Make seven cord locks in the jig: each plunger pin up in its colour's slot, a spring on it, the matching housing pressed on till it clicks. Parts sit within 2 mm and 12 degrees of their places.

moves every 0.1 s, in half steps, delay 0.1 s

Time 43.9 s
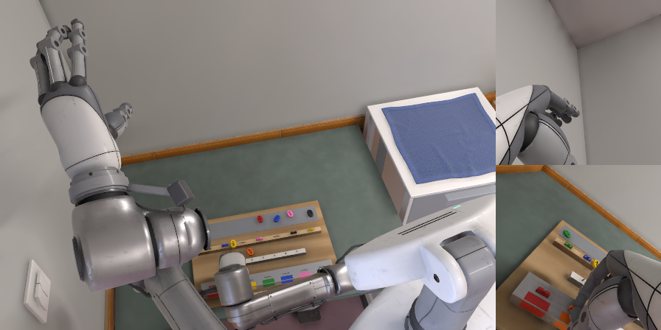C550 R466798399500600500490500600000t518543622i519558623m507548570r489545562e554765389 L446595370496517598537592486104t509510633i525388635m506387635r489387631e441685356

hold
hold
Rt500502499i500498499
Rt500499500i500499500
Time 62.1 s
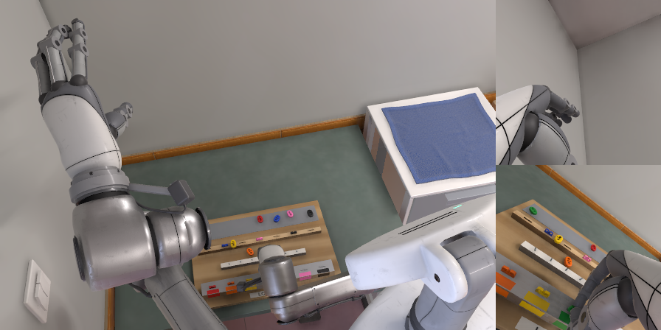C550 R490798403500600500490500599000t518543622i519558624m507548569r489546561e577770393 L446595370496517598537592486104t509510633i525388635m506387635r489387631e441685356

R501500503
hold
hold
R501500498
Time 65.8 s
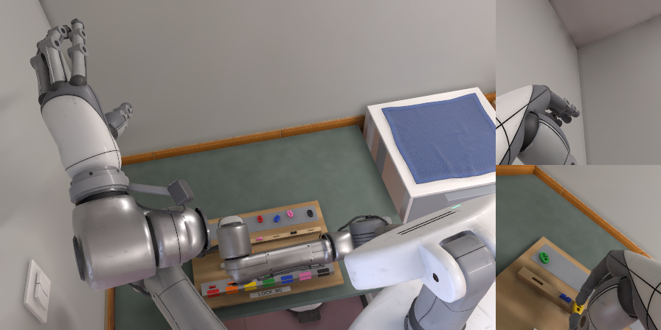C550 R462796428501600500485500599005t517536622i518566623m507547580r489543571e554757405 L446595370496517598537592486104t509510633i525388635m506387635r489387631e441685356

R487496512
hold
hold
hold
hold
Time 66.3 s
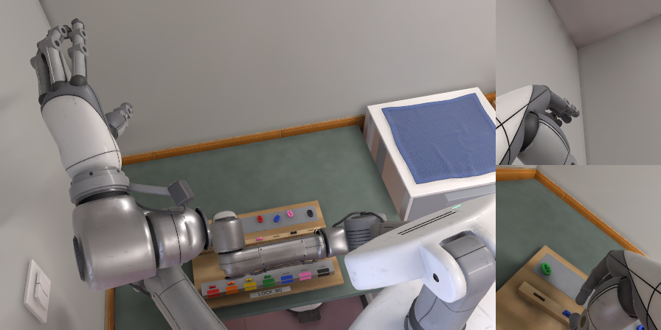C550 R461796430500600500484500599005t517536622i518566623m507547580r489543571e553756405 L446595370496517598537592486104t509510633i525388635m506387635r489387631e441685356

R503506499
R503512499
R503514499
R503512499
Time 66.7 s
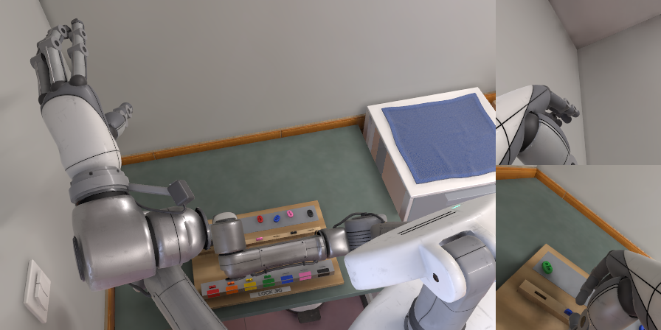C550 R461798430500600500484500599005t517536622i518566623m507547580r489543571e553757405 L446595370496517598537592486104t509510633i525388635m506387635r489387631e441685356

R503510499
R503508499
R503506499
R503504499
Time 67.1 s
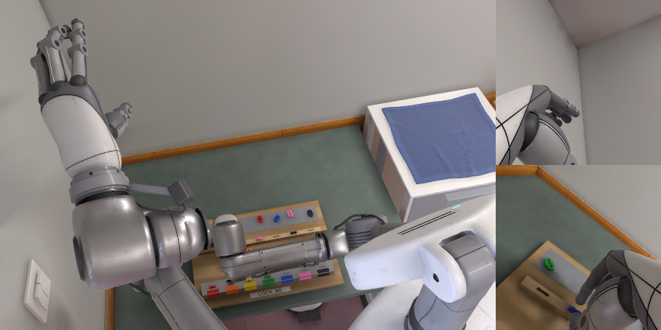C550 R461800430500600500484500599005t517536622i518566623m507547580r489543571e554757404 L446595370496517598537592486104t509510633i525388635m506387635r489387631e441685356

hold
R501500498
Rt500501500i500499500
Rt501504500i501495500
R502498501
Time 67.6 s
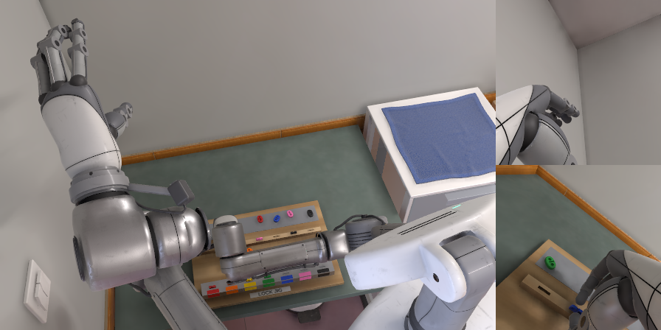C550 R461801430500600500484500599004t517537622i518566624m507547580r489543571e554758404 L446595370496517598537592486104t509510633i525388635m506387635r489387631e441685356

Rt501504500i501495500
Rt500504500i500495500
Rt501504500i500495500
Rt501504501i499500500
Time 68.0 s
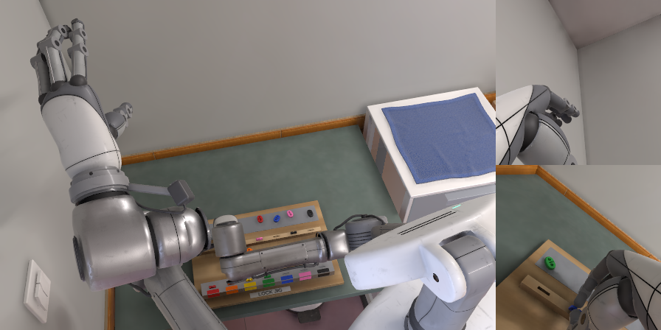C550 R461800430500600500484500599000t518542622i519561624m507547580r489543571e554757404 L446595370496517598537592486104t509510633i525388635m506387635r489387631e441685356

R503500497t500501500i500498499
Rt500503498i501495497m500500498r500500499
R503496499t500503498i501493497m500500496r500500497
R503490499t500503498
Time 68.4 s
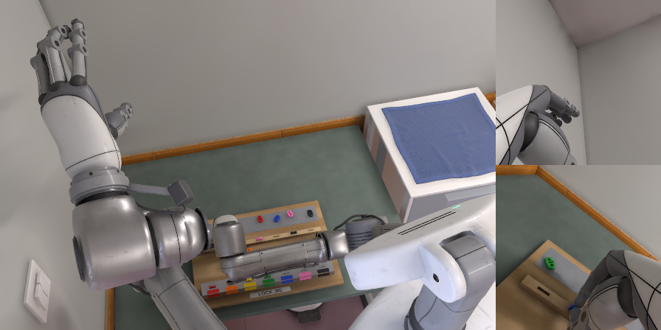C550 R461800430500600500484500599000t518543622i519559623m507547578r489543570e554758404 L446595370496517598537592486104t509510633i525388635m506387635r489387631e441685356

R501480498t500503499i501495498m500500497r500500497
R504472495t500504499m500500497r500500497
R517472490m500500497r500500497
R534480479m500500497r500501497
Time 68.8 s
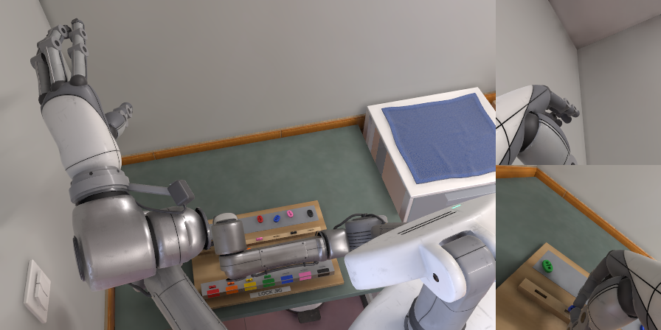C550 R461796429500600500484500599000t518543622i520558623m507547575r489544566e555758405 L446595370496517598537592486104t509510633i525388635m506387635r489387631e441685356

R557488465500502500500t500504498m500500497r500501497e542518498
R577494454500504500500e559526492
R593498447500504500500t500504498m500501497r500501498e571530484
R596500444498504499500e572532478
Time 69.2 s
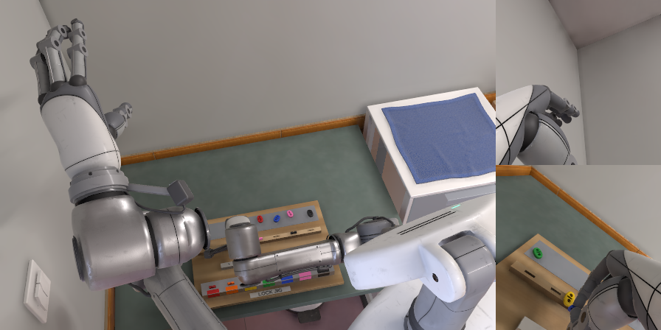C550 R474794422499600501486499599000t518543622i520558623m507547571r489545563e567763403 L446595370496517598537592486104t509510633i525388635m506387635r489387631e441685356

R597500442499504497500e573528476
R593502443499504497500e570526472
R586500449499504497500e564520474
R575500455501504498500e555516477
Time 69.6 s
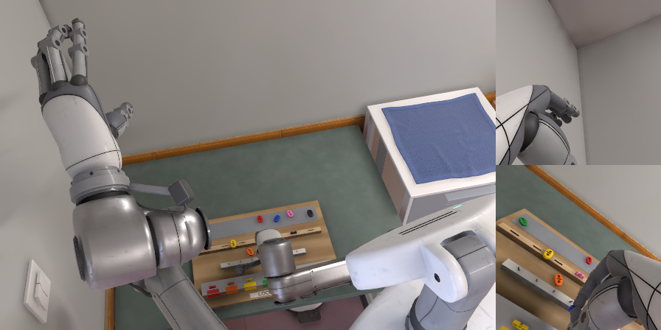C550 R494794410499600500488500599000t518543622i520558623m507548570r489545562e583769397 L446595370496517598537592486104t509510633i525388635m506387635r489387631e441685356

R550500468e537508485
R527500483
R509500493
R503500497
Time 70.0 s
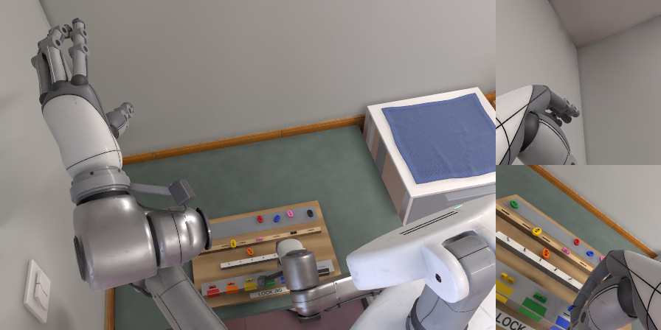C550 R503794405500600501490499599000t518543622i520558623m507548570r489545562e588770395 L446595370496517598537592486104t509510633i525388635m506387635r489387631e441685356

hold
hold
R501504498
R501508498
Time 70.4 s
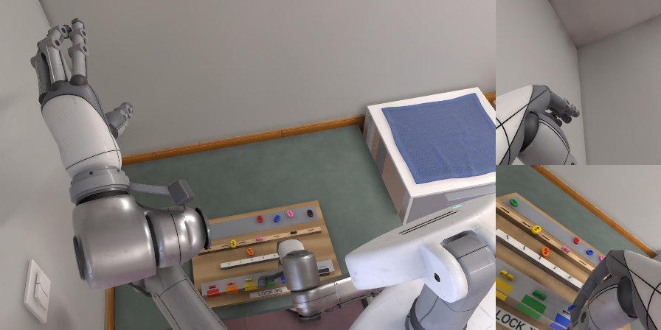C550 R503795405500600500490500599000t518543622i520558623m507548570r489545562e588770394 L446595370496517598537592486104t509510633i525388635m506387635r489387631e441685356

R501510498
R502508501
R502508501
R501506498
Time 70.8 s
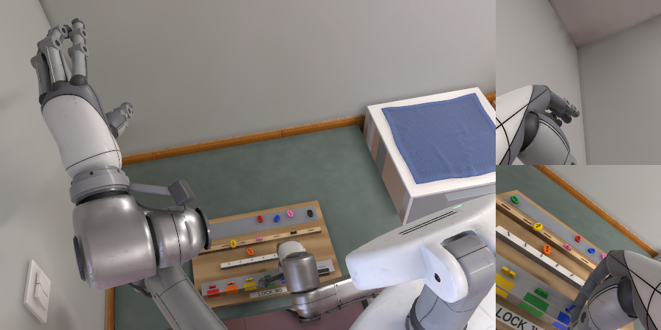C550 R503797405500600500490500599000t518543622i520558623m507548570r489545562e589770394 L446595370496517598537592486104t509510633i525388635m506387635r489387631e441685356

R501504498
R501502498
hold
R500500500
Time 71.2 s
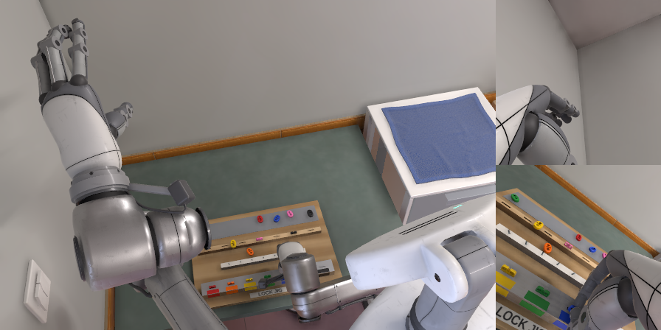C550 R503798405500600500490500599000t518543621i520558623m507548570r489545562e589770394 L446595370496517598537592486104t509510633i525388635m506387635r489387631e441685356

R501500503
R501500503
R500502500i500497499
R501502498
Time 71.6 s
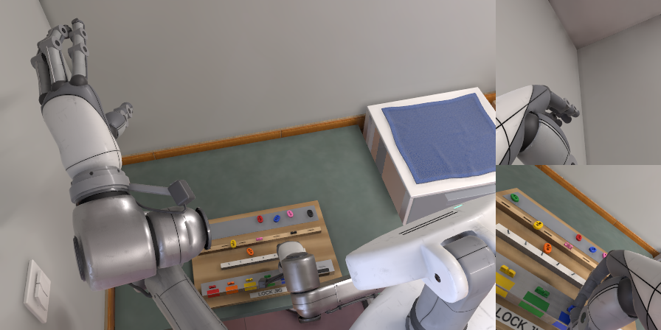C550 R503798406500600500490500599000t518543622i519558623m507548569r489545562e589770394 L446595370496517598537592486104t509510633i525388635m506387635r489387631e441685356

hold
R502500496
hold
hold
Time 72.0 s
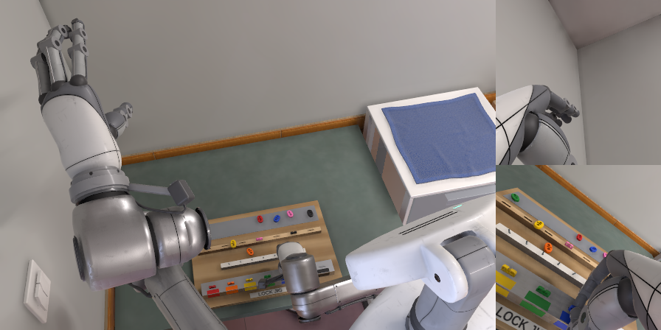C550 R503798405500600501490499599000t518543621i519558624m507548569r489545562e589770394 L446595370496517598537592486104t509510633i525388635m506387635r489387631e441685356

hold
Rt500502499i500498499
Rt500500499i500499500
Rt500499500i500501500
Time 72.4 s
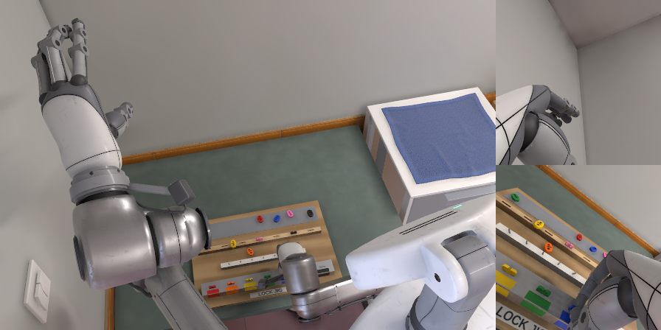C550 R503798405500600500490500599000t518542621i519558624m507548569r489545562e589770394 L446595370496517598537592486104t509510633i525388635m506387635r489387631e441685356

Rt500499500
Rt500499500i500502500
Rt500499500i500502500
Rt499495500i499506500m500500501
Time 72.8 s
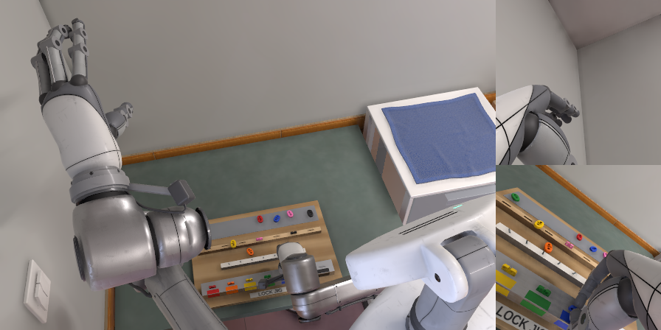C550 R503799405500600500490500599000t518541621i519560623m507548569r489545562e590770394 L446595370496517598537592486104t509510633i525388635m506387635r489387631e441685356

Ri499507500m500499505r500499504
Rt499496501i498507501m499499508r500499506
Ri499505501m499499508r500498507
R503496499r500499505
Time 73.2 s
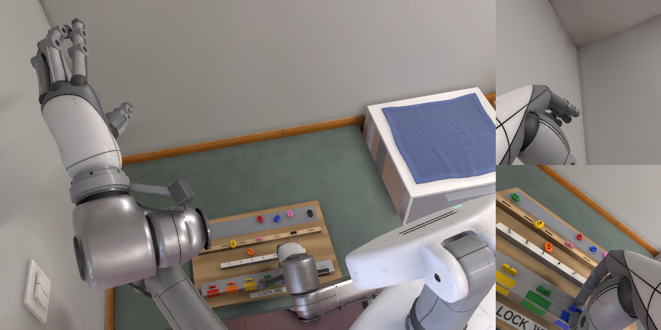C550 R503798405500600500490500599005t517536622i518567624m507547578r489544569e590770394 L446595370496517598537592486104t509510633i525388635m506387635r489387631e441685356

R502494501
R499488502i500499500m500500502r500500502
R497480503i500497500
R489482517
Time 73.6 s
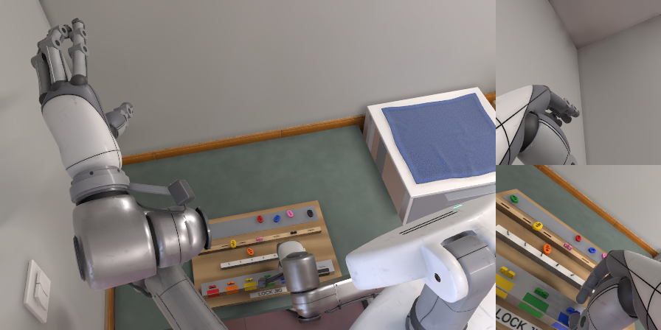C550 R503796406500600500490500599006t517536622i518568624m507547579r489543571e589770394 L446595370496517598537592486104t509510633i525388635m506387635r489387631e441685356

R474490541500498500500e479486530
R459498568500496500500e473478545
R449500587500494500500e466472551
R445500592499494502500e465468548
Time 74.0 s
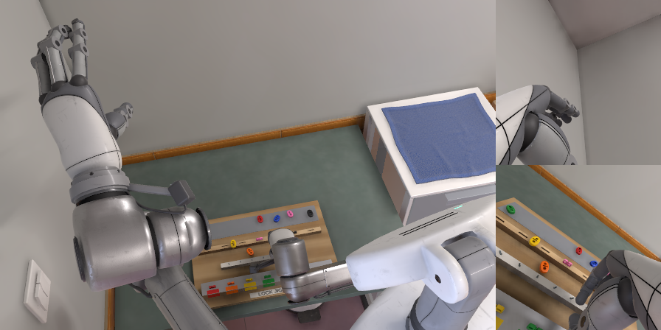C550 R495796419501600500487500599005t517536622i518567624m507546580r489543571e583766402 L446595370496517598537592486104t509510633i525388635m506387635r489387631e441685356

R447498587499494502500e465468544
R459498568e471474534
R477498540502498501500
R491498518
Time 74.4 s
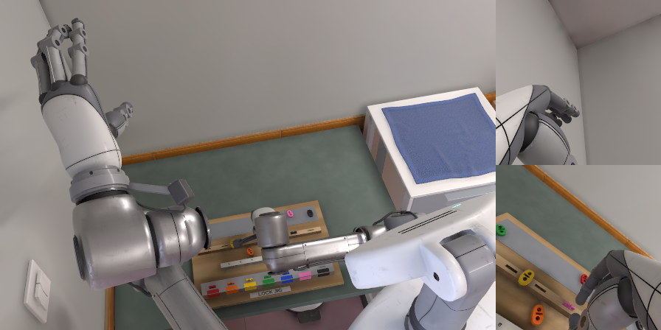C550 R486796434501600499484501599005t517536622i518567624m507547580r489543571e577761409 L446595370496517598537592486104t509510633i525388635m506387635r489387631e441685356

R498498506
hold
hold
hold
R502504496
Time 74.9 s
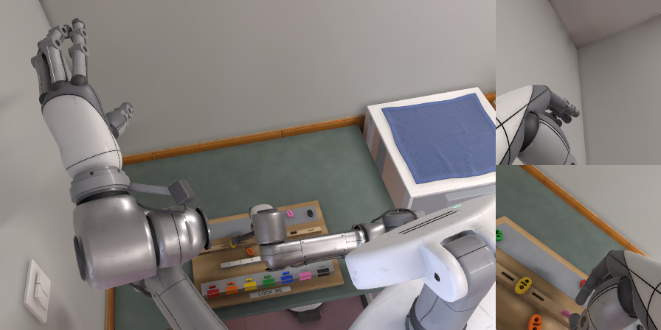C550 R485796434500600500484500599005t517536622i518567624m507547580r489543571e577761409 L446595370496517598537592486104t509510633i525388635m506387635r489387631e441685356

R502510496
R501514498
R501512498499498502500
R501510498
